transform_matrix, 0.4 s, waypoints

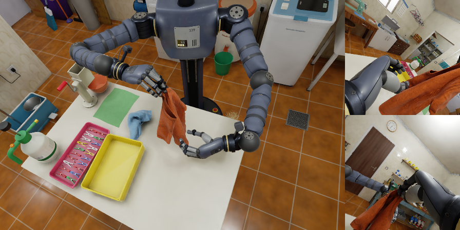R 543 -56 1356, 27 69 -67, 23 63 74, 0, tips 15 43 123, 22 48 125, 7 51 126, -13 47 121, -27 49 110. L 643 15 1187, -55 -82 -17, -83 56 0, 31, tips 15 -25 124, 21 -71 126, 4 -71 126, -12 -71 122, -28 -73 109. Base. Camera 973 74 1879, -52 -15 -84, -8 99 -12
right matrix: -0.935 0.233 0.267 0.543 0.355 0.626 0.695 -0.056 -0.005 0.744 -0.668 1.356; gripper: 0.000; thumb: 0.015 0.043 0.123; index: 0.022 0.048 0.125; middle: 0.007 0.051 0.126; ring: -0.013 0.047 0.121; little: -0.027 0.049 0.110
left matrix: -0.097 -0.828 -0.552 0.643 -0.144 0.561 -0.815 0.015 0.985 0.000 -0.174 1.187; gripper: 0.031; thumb: 0.015 -0.025 0.124; index: 0.021 -0.071 0.126; middle: 0.004 -0.071 0.126; ring: -0.012 -0.071 0.122; little: -0.028 -0.073 0.109
base: 0.000 0.000 0.000

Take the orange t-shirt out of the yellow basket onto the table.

right matrix: -0.935 0.233 0.266 0.543 0.354 0.626 0.695 -0.056 -0.005 0.745 -0.668 1.356; thumb: 0.020 0.074 0.106; index: 0.019 0.030 0.115; middle: 0.005 0.039 0.120; ring: -0.013 0.047 0.122
left matrix: -0.121 -0.722 -0.681 0.627 -0.124 0.692 -0.711 -0.030 0.985 -0.001 -0.173 1.186; gripper: 0.033; thumb: 0.015 -0.023 0.125; ring: -0.013 -0.071 0.122
